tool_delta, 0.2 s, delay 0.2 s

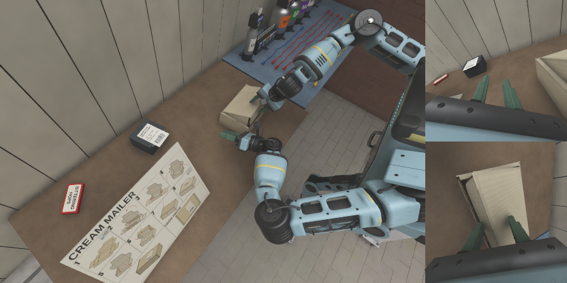R 259 735 644, -35 90 27, -71 -44 55, 52. L 105 752 493, -87 22 45, 48 58 66, 30. Base. Camera 858, 6 86 51, 100 -7 0

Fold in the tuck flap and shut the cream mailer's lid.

R500490508507500501510 L473430589504485559500 B500500500
